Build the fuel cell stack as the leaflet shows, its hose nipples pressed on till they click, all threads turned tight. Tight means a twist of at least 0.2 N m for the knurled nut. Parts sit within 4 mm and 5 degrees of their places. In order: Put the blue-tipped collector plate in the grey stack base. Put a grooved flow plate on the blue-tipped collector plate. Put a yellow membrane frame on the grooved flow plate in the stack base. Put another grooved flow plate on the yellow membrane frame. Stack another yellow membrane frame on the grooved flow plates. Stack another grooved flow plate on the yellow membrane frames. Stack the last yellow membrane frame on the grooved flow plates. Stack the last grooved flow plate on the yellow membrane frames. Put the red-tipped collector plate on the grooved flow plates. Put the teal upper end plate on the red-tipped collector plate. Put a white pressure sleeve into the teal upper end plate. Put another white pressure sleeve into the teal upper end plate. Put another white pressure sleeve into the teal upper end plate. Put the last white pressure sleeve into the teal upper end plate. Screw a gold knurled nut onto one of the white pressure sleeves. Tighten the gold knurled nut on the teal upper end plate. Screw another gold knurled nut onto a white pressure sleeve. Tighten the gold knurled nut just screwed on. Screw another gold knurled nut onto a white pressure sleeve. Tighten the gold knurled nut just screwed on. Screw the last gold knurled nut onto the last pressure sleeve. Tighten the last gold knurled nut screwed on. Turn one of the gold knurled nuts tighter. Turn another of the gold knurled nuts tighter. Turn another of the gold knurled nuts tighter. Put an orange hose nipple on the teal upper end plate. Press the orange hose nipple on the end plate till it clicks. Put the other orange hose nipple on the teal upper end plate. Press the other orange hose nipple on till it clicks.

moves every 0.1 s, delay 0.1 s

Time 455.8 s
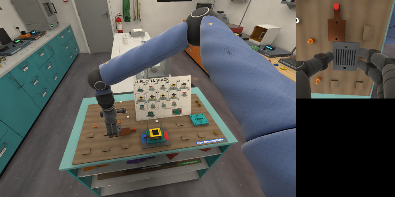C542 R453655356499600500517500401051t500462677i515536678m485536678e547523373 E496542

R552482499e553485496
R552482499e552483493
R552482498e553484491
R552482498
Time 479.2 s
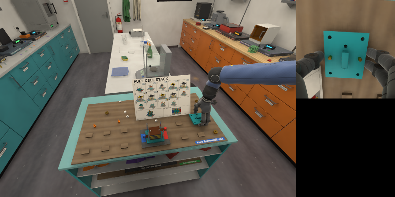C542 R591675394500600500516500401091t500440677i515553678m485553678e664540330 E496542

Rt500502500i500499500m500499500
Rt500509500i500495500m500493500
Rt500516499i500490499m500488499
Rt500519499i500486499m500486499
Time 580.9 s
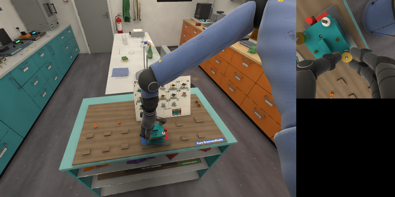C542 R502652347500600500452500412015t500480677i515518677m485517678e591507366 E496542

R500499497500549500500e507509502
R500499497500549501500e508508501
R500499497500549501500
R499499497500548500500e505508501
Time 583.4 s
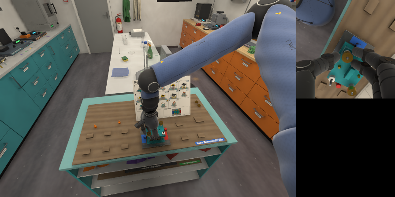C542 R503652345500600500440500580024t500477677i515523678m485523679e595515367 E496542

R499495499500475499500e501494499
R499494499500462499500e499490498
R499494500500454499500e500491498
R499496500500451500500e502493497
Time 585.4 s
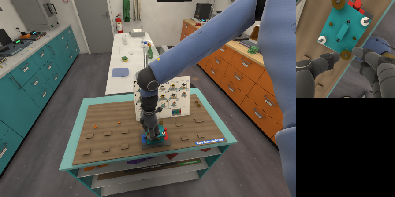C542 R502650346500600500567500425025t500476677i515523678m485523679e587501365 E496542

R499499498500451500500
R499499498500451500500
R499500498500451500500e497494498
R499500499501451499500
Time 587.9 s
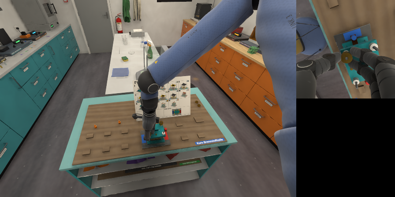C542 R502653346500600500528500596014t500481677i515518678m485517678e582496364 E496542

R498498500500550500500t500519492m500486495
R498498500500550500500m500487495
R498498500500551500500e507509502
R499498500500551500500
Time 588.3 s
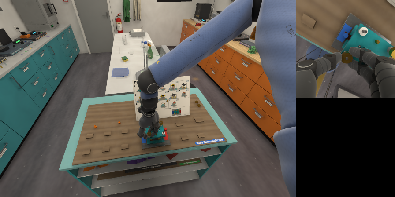C542 R502653346500600499584501554012t500482676i515517678m485516678e586502365 E496542

R499499500500550500500e506508501
R499498500500550500500
R500498500501550500500
R500499500501551500500e508509502
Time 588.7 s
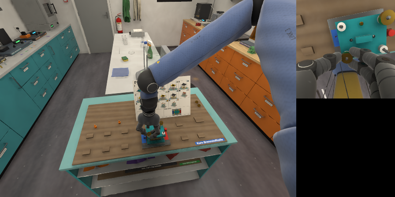C542 R502653346500600499599500484012t500482676i515517678m485516678e588505366 E496542

R500498500500551500500
R500498500500550500500e508508501
R500499500500550501500
R500498499500550501500e509508500
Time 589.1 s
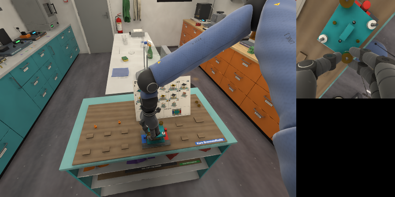C542 R502653347500600500562500421012t500482676i515517678m485516678e591509367 E496542

R501498499500550500500
R500499499500550500500e505506500
R500498499500550500500
R500498498500550500500
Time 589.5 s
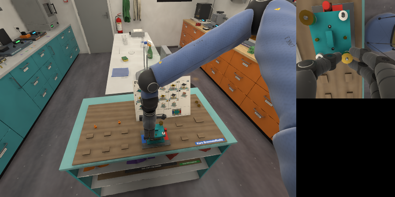C542 R502653347500600500493500400012t500482676i515517677m485516678e593512367 E496542

R500499498500549500500e506509501
R500498498500548500500
R500498498500548500500e505506500
R500498498500549500500
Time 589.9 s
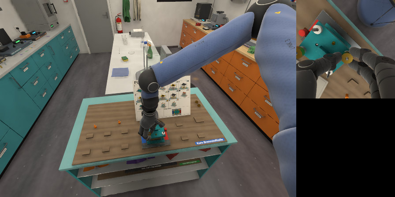C542 R503653347500600500429500429012t500482676i515517677m485516678e594515367 E496542

R500498498500549500500
R499499498500548500500e506508501
R499498498500548500500
R499498498500548500500e504506500
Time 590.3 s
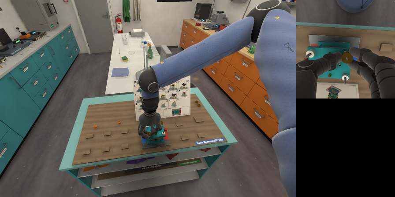C542 R503653347500600500400500492012t500482676i515517677m485516678e596518368 E496542

R499498498500548500500
R499498498501548500500e504506500
R498499498501548500500
R498498498500535500500
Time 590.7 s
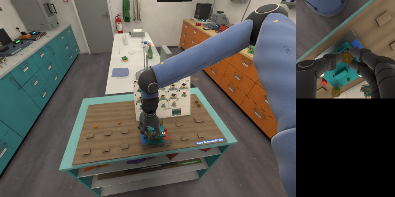C542 R503653346500600500419500559012t500482676i515517678m485516678e597521368 E496542

R499498499500516501500
hold
hold
Rt500512495i500492497m500491497
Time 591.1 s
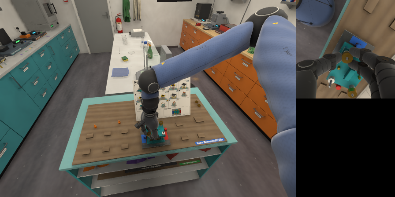C542 R503653346500600500441500581012t500482676i515517678m485516678e598523368 E496542

Rt500503499i500498499m500498499
Rt500499500i500501500m500501500
Rt500498500i500502500m500502500
Rt500497500i500503500m500503500
Rt500497500i500503500m500503500
Ri500503500m500503500
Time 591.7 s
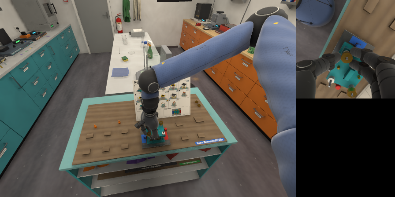C542 R503653346500600500441500581019t500478677i515520678m485519678e598523368 E496542

hold
R499498499500498499500m500502500
R499497499500492499500
R499495499500482500500e502494498
R499494499500468500500e503492498
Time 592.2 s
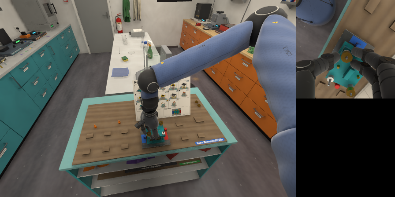C542 R503653346500600500437500578023t500477677i515522678m485522678e597522368 E496542

R499494499500457500500e502490497
R499496499500452499500t500499500
R499497499500451499500
R499497500500451499500e501495499
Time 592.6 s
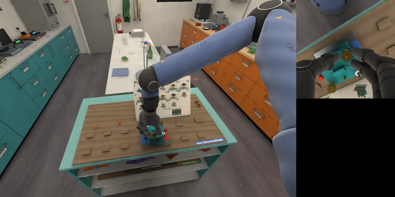C542 R503651346500600500405500532023t500476677i515522678m485522678e597518368 E496542

R499498500500450500500e501493498
R499499500500450500500
R499499499500451499500e500495499
R498499499501451499500
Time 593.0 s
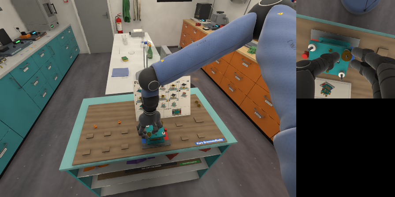C542 R503651347500600500408500461024t500476677i515522678m485522678e596515367 E496542

R498498500501451500500e499493498
R498499500500451500500
R499499499500451499500
R498499498500451499500e498494499
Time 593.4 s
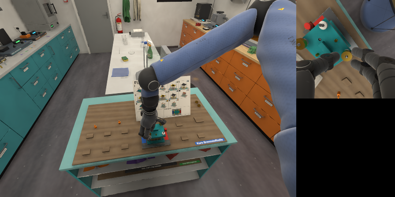C542 R502651347500600500457500410024t500476677i515522678m485522678e594512367 E496542

R498498499500451500500
R498499499500450500500e498493498
R499499498500450499500
R498498498501451499500
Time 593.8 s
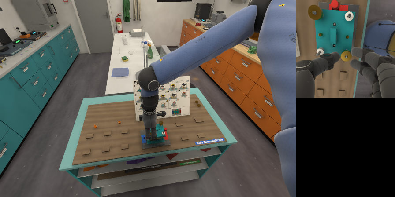C542 R502651347500600500527500404024t500476677i515522678m485522678e593509366 E496542

R499499498500451500500e499495498
R499499499500451500500
R499499499500451500500
R499499498500451500500e497494498
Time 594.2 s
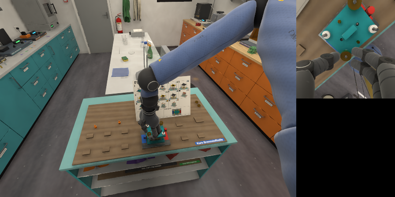C542 R502651347500600500584500446024t500476677i515522678m485522678e591506366 E496542

R499499498501451499500
R499498498501451499500
R499499498500451500500e499493497
R499499499500451500500
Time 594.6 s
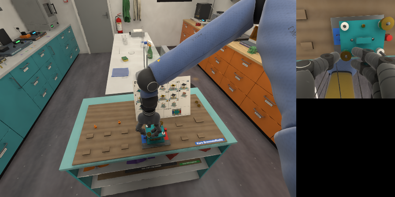C542 R502651346500600500599500515024t500476677i515522678m485522678e588503365 E496542

R500498499500451499500
R500499498500450499500
R499499499500450500500e498494498
R499500499500452500500
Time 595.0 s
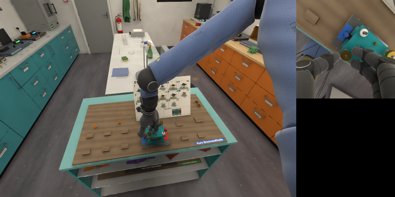C542 R502651346500600500564500576024t500476677i515522678m485522678e586500364 E496542

R500501499500456499500
R500504499500464499500
R499505499500476500500e499501501
R499504499500488500500
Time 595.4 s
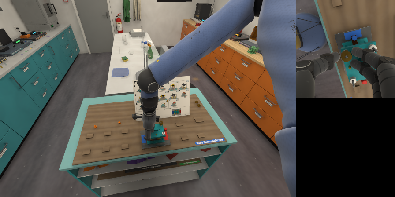C542 R502652346500600500507500600024t500476677i515522678m485522678e584498364 E496542

R500501499500495500500
hold
Rm500502500
hold
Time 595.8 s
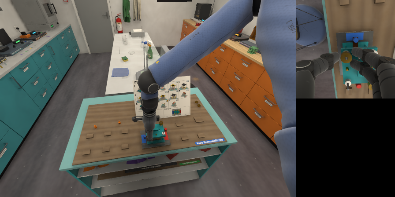C542 R502653346500600500495500600024t500476677i515522678m485521678e584498364 E496542

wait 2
R499499498500502500500t500506500i500495500m500497501
R499499498500503500500
R499500499500506500500m500496500
R498499499500511500500t500501500i500495500m500495500
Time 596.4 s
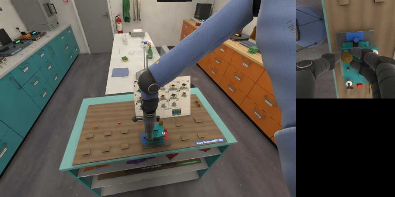C542 R502653346500600500497500600018t500480677i515519678m485520678e584498364 E496542

R498499499500522500500i500501500m500495500
R498499499500534500500t500502499i500499500m500499500e504507501
R498499499500542500500t500509497i500495498m500495498
R498499499501546500500t500516494i500489496m500491496
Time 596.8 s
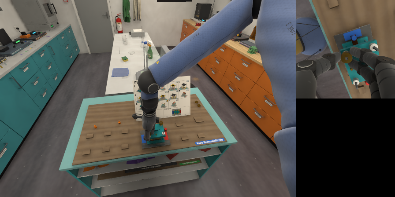C542 R502653346500600499528501596016t500479677i515518678m485517679e585500365 E496542

R498499499501548500500t500520491i500486494m500486494e506510503
R498499500500549500500e506508502
R498499500500549501500t500519492i500486495
R499498500500549501500e510509501
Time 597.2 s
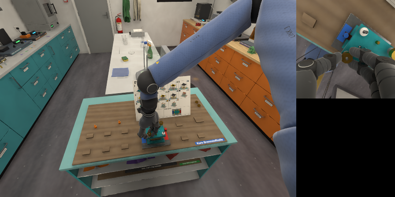C542 R502654346500600500583500556012t500482676i515516677m485516678e586503366 E496542

R499498500500550500500
R499499500500551500500e505507501
R499499500500551500500
R500498500500550500500
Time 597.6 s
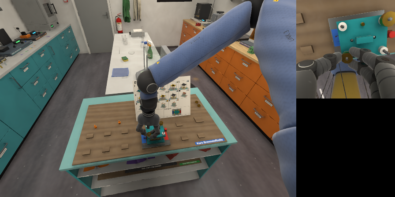C542 R501654346500600500599500487012t500482676i515516678m485516678e588507366 E496542

R500499500500550500500e509511502
R500499500500551501500
R500499499501550501500e508508500
R500499499500549500500
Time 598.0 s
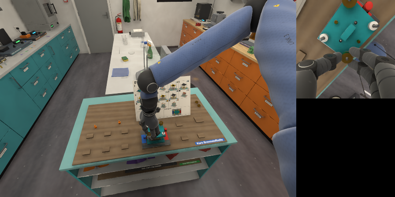C542 R502654347500600499565500424012t500482677i515516678m485516678e591511367 E496542

R500498499500549500500
R500499499500549500500e507508501
R500499499500549500500
R500499498500548500500e506508501
